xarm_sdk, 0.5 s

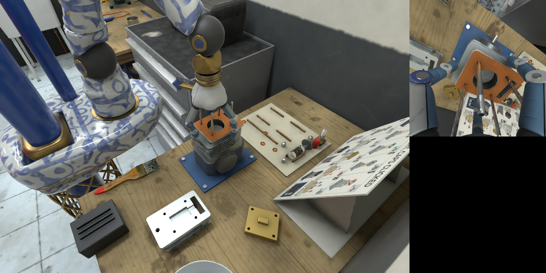R 242 -305 181, 1 0 -100, 100 -1 1, 106, tips 0 -49 147, 57 33 147, -59 34 147. Base. Camera -11 -678 622, 36 58 -73, 82 -57 -4
arm.set_servo_cartesian([242.4, -305.3, 181.1, 179.4, -0.1, 89.6])
arm.set_gripper_position(633)
arm.move_thumb(0.0, -49.3, 146.5)
arm.move_index(56.9, 32.6, 146.6)
arm.move_middle(-58.9, 33.6, 146.5)
base.move(0.0, 0.0, 0.0)

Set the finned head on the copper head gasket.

arm.set_servo_cartesian([239.8, -308.3, 272.7, 179.2, -0.1, 87.6])
arm.set_gripper_position(715)
arm.move_thumb(0.0, -67.6, 146.4)
arm.move_index(59.1, 34.5, 146.6)
arm.move_middle(-58.7, 33.2, 146.5)
base.move(0.1, 0.0, 0.0)
